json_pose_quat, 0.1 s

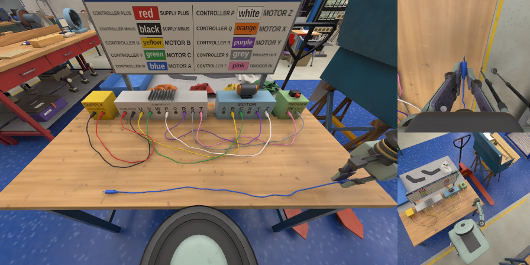R 419 -463 69, 0 -4 -100, -99 -13 0, 11. Base. Head 0 46. Camera 236 0 477, 69 0 -72, 0 -100 0
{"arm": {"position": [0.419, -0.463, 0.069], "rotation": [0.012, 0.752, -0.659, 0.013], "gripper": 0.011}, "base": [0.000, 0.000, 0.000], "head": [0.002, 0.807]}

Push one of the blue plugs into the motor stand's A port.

{"arm": {"position": [0.442, -0.437, 0.101], "rotation": [0.008, 0.796, -0.605, 0.011], "gripper": 0.000}, "head": [0.005, 0.805]}
